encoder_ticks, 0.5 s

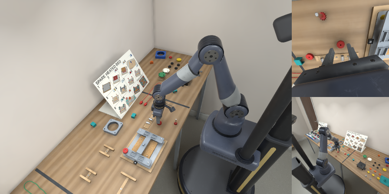R joints -20 34 101 0 44 8, 433 134 869, 1 0 -100, -21 98 0, 43. Torso joints 480. Base. Camera 110 768 1753, 39 -60 -70, -87 -49 -6
1823,2436,3202,2046,2547,2139,43,480,0,0,2048

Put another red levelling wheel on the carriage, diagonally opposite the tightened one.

1820,2487,3208,2046,2492,2143,43,480,0,0,2048
